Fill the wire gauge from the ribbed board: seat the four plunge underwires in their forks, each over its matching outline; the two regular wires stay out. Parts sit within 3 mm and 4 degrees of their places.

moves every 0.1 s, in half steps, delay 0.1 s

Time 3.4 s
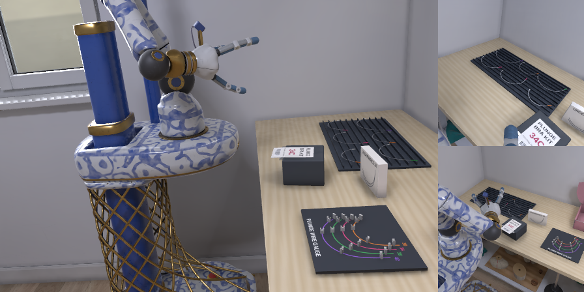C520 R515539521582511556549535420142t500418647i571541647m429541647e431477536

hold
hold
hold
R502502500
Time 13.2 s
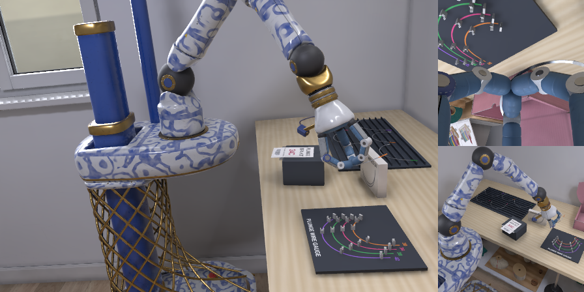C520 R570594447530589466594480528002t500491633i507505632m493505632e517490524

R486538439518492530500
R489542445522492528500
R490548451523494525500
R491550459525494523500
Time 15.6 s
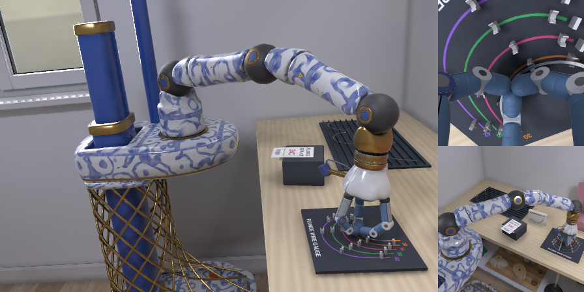C520 R566620426489599497594512533001t500491633i507505632m493505632e528540493

R498502500504500483500t500495500i505502500m494502501
R498500500504500483500t500491501i508504500m492504501
R500500502502500488500t500492501m492504501
R500498500i506503501
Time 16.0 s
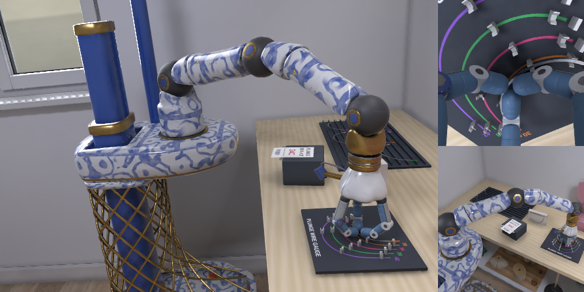C520 R566621426498600500594502533010t500487633i511506632m489506632e526535492

R500496500
R502494500i503501501
R502490500i503501501
R500486500i501500500
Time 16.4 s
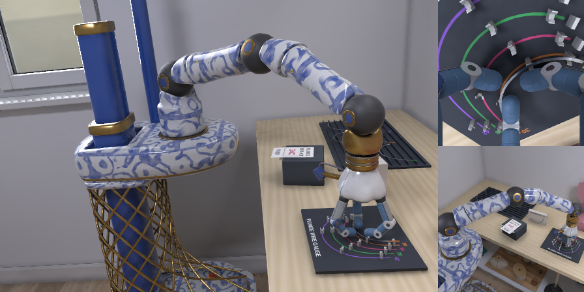C520 R567620426500600500594500533020t500482633i516509633m484509633e526533492

R500478504500500498500i499500500
R502458516493500495500
R506436533487502490500
R509430559482504482500e503378588
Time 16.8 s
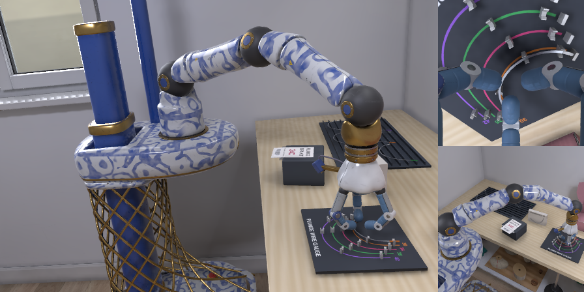C520 R567614427502600498595499533021t500482633i516509633m484509633e526527495

R510436579479504476500e491374604
R509446592479504476500
R510456597483506476500
R513464601487506475500
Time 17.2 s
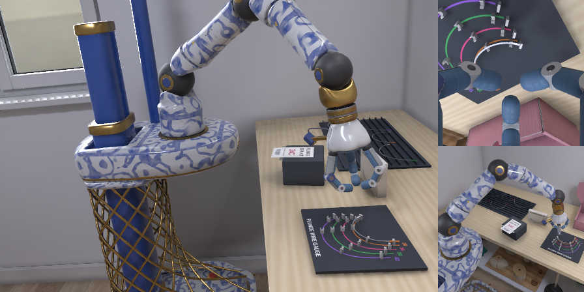C520 R569602440516597484595489531021t500482633i516509633m484509633e524500516

R513470601489506477500
R515474601493506477500
R515478601497506476500
R515482601501504476500
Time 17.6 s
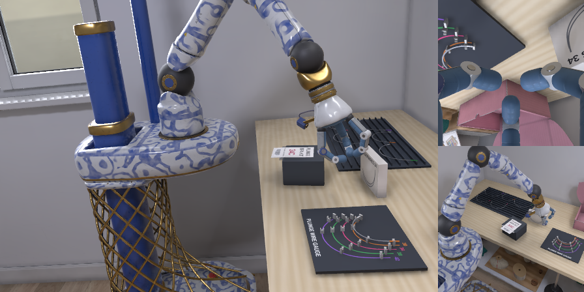C520 R572593461533590473593475528021t500482633i516509633m484509633e512484530

R515484601503504477500
R517486601508504481500
R517488601512504486500
R517490601517504490500
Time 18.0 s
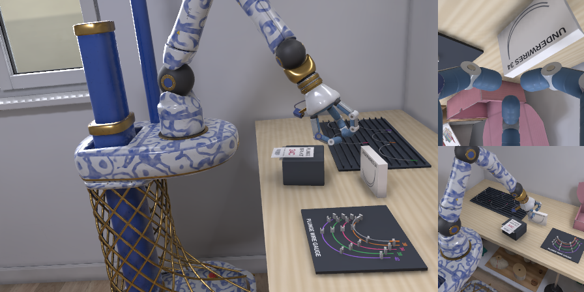C520 R576589484547583471588458524021t500482633i516509633m484509633e500477534

R517492603519504494500
R517494601519504494500
R519496602519502494500
R516498599522504495500
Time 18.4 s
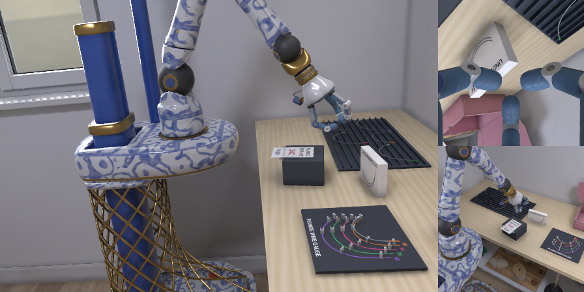C520 R580587507552583480585450515021t500482633i516509633m484509633e496474541

R517498601522504497500
R519500602520504498500
R519502600520504498500
R519504600520504501500
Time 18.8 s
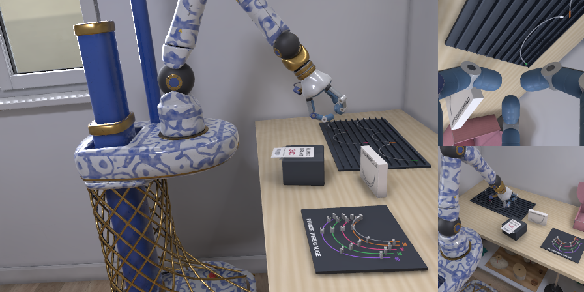C520 R584587532555583492584445503021t500482633i516509633m484509633e496474548

R517506601519502506500
R517508603518502512500
R519510600516506518500
R519512600513506523500
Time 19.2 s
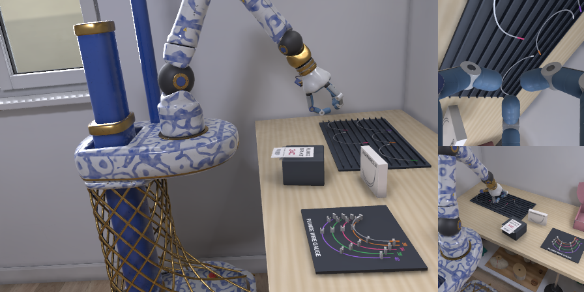C520 R587589555551586502586449493021t500482633i516509633m484509633e499476561

R519516600511506525500e525540590
R518520598507506525500
R521524600505506526500
R520528596502506528500
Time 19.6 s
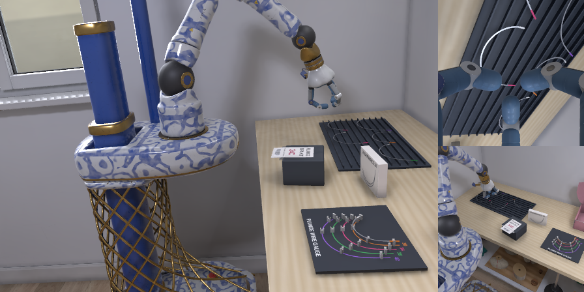C520 R591592577535593507593467485021t500482633i516509633m484509633e505485581

R520534596498506531500
R520542592496506531500
R519550584494506529500
R514546561493504523500
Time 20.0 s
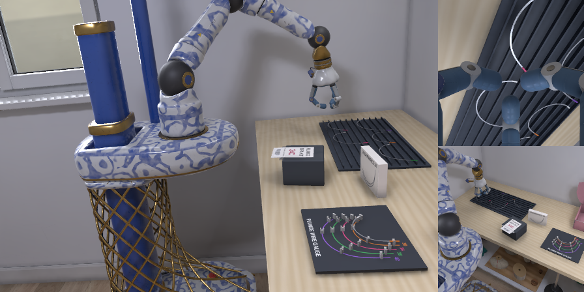C520 R595600599513599505598488481021t500482633i516509633m484509633e514501595

R509536539496504515500
R504518518499502506500
hold
R500500500
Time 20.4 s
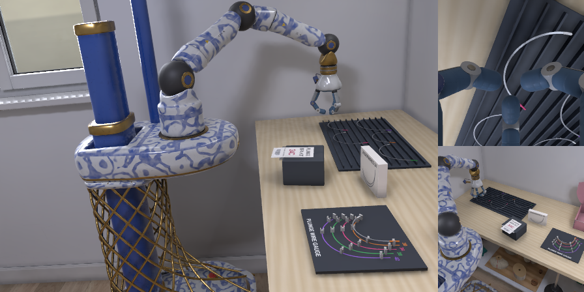C520 R596608609500600500598500479021t500482633i516509633m484509633e522514600

hold
R500504500t500499500i501500500
R502526498500496500500e505518507
R502548498500492500500
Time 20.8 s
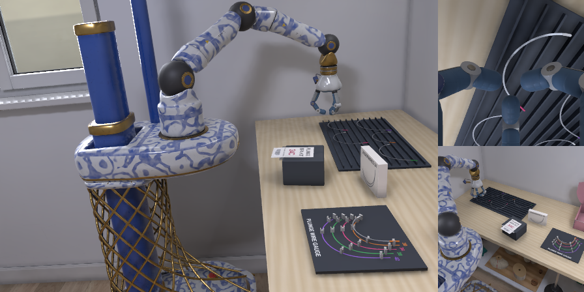C520 R596609609500600500598500479021t500482633i516509633m484509633e522514600

R502548500
R500534498
R500520500
R502512500
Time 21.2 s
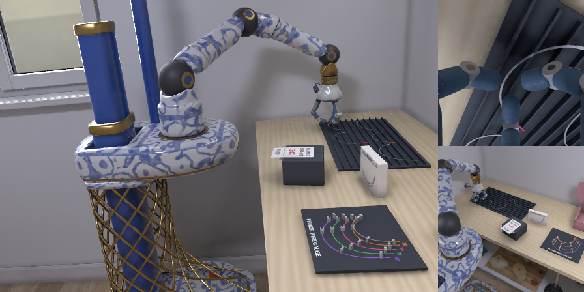C520 R596617608500600500598500483022t500481633i516509633m484509633e524519601

R504508500
R504506500
R504502500
R504502500
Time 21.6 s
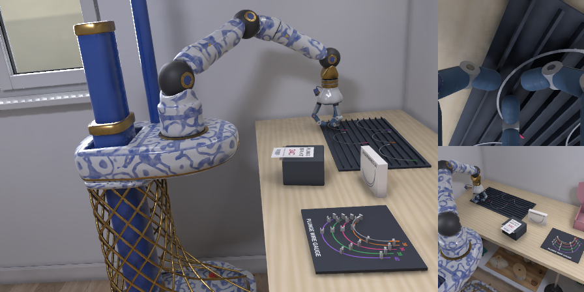C520 R597620608500600500598500482022t500481633i516509633m484509633e525521601

hold
hold
R506502499t500503500i498499500m502499500
R510502497t500505500i496498500m504498500
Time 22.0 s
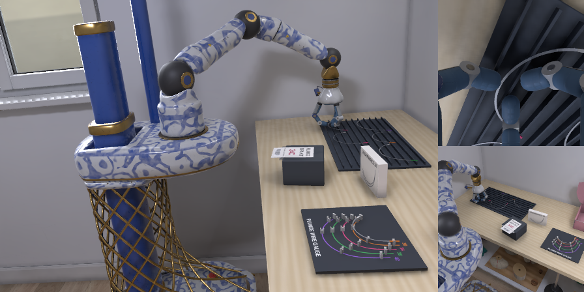C520 R598620608500600500598500483021t500481633i516509632m484509633e525521601

Rt500505500i496498500m504498500
R502500500t500504500i496498500m504498500
Rt500504500i496498500m504498500
Rt500504500i496498500m504498500
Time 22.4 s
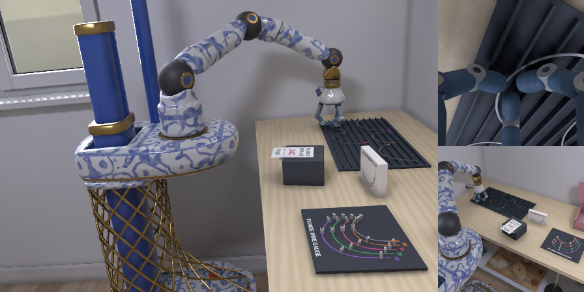C520 R599621608500600500598500483011t500487633i512507633m488507633e526522600

Rt500504500i496497500m504498500
Rt500505500i496497500m504497500
Rt500505500i496497500m504497500
Rt500500499i499500500m505496500
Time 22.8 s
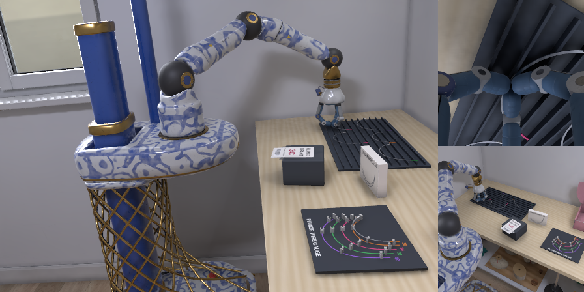C520 R599621608500600500598500483003t500490633i508505633m492506634e526522600

Rt500502497i497498497m503497497
Rm502497496
Rt500504498i496497497m503497496
hold
R500496500m502497498
R500492500
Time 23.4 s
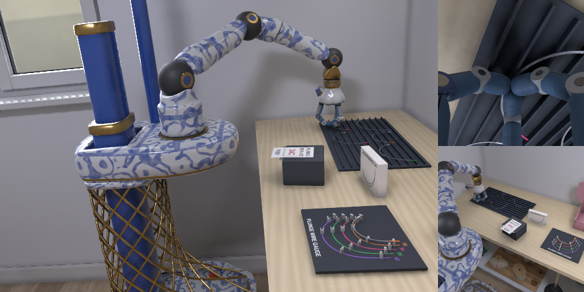C520 R599621608500600500598500483002t500490633i507505633m494505633e526522600

R500488500
R500484498i497498498m503497498
R500480498
R500470500
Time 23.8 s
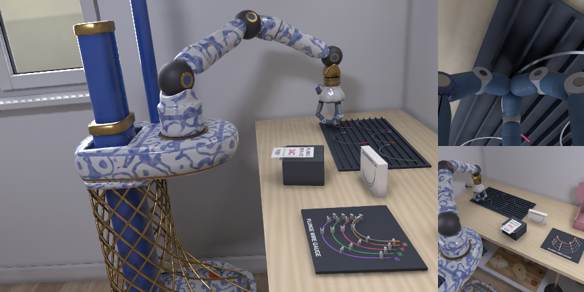C520 R599619608500600500598500483000t500491633i507504633m493505633e526521600

R500458500
R500456500
R500470500
hold
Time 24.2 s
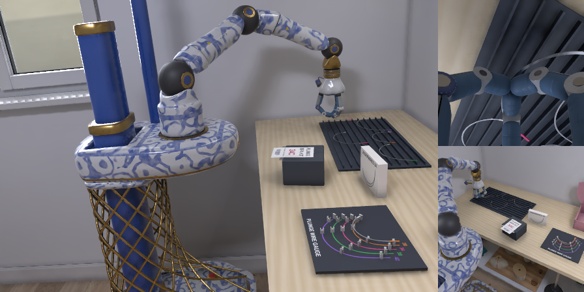C520 R599612608500600500598500483000t500491633i507504633m494505633e524517599

hold
hold
R496476484503498494500
R490452467506498483500
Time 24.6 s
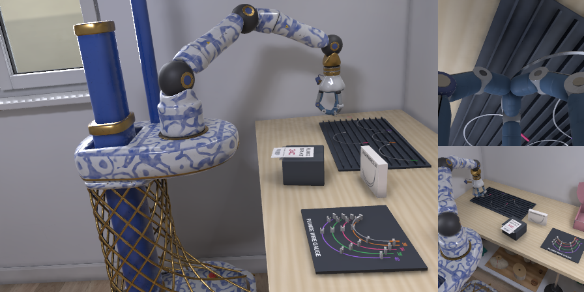C520 R599609608501600500599499483000t500491633i507504633m494505633e524516599

R483438444509496477500e447414478
R479438426509496473500
R477444412506496471500
R474452405502494471500
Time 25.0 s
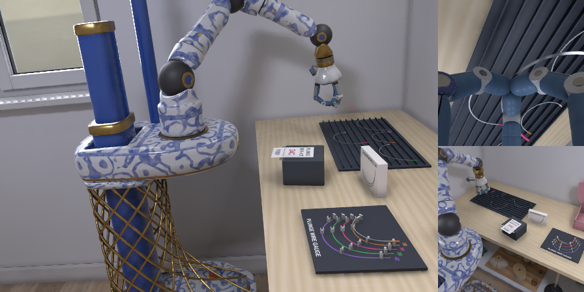C520 R596596594520598507597482485000t500491633i507504633m494504633e514498593

R474462403498494472500
R473470401495496472500
R473474401493496475500
R473478401489496477500
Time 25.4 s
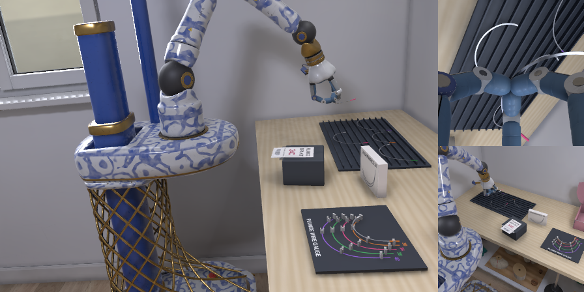C520 R591587572540591507591461488000t500491633i507504633m494504633e503482577

R475482400485498480500
R475484398484498482500
R477488396482498488500
R477492396481498494500
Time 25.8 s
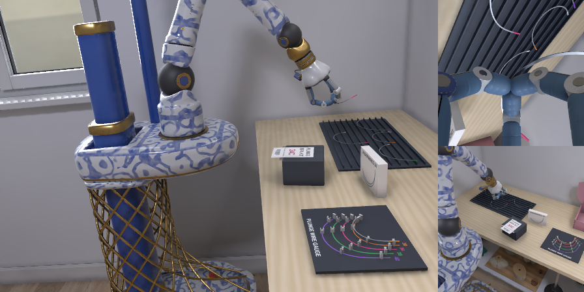C520 R586583549554584499584446495000t500491633i507504633m494504633e495474561

R477494398480498499500
R477496396478500503500
R477500396478500505500e505500493
R477502396479500507500e511502491
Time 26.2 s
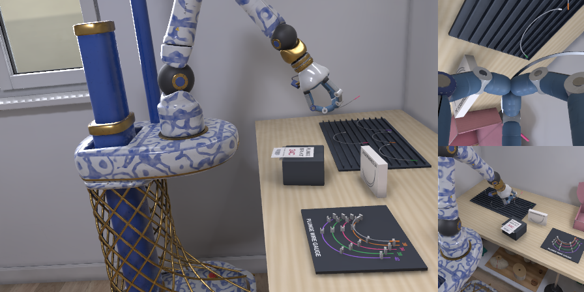C520 R581581526554583487584446505000t500491633i507504633m494504633e492472553

R477504394479500509500e514504482
R477506394481500508500e517506478
R479510396481500508500e521508475
R477512396481498508500e525510471
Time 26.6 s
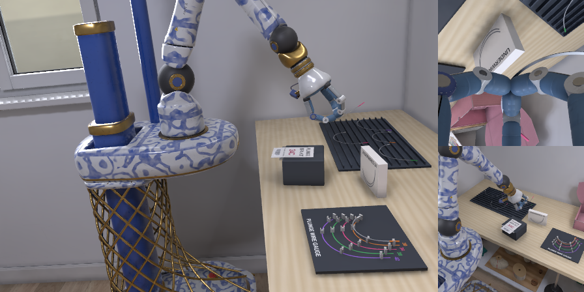C520 R576582505550583476586451512000t500491633i507504633m494504633e494473549

R477512396483498512500e533514474
R477516396486500518500e541520477
R479518396491500521500e554528477
R479522396497500525500e563534476
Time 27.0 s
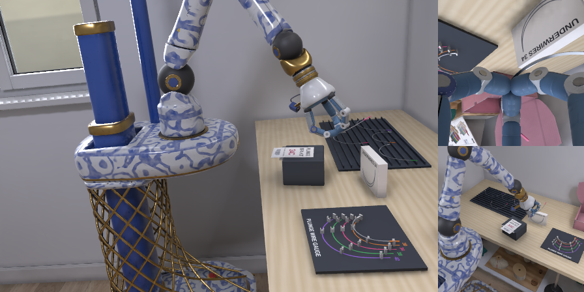C520 R571586479541585466591464519000t500491633i507504633m494504633e501476542

R479524396501498526500e566542465
R479528398503498528500
R477532398507498527500
R479536400511496527500
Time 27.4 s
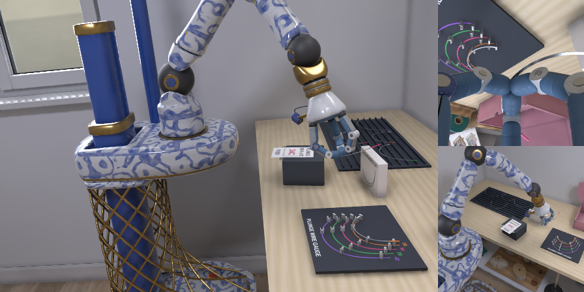C520 R566591456523592469596483520000t500491633i507504633m494504633e515485534

R480544402515496526500
R482552404517496526500
R485560411521496524500
R486566421523498521500
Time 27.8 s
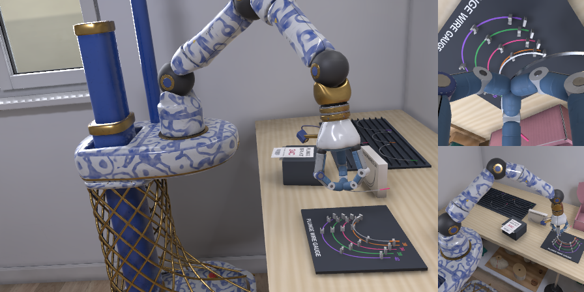C520 R561602435504598482597500523000t500491633i507504633m494504633e526503516

R489558443518498516500
R494544467511498511500
R498522484504498503500
hold
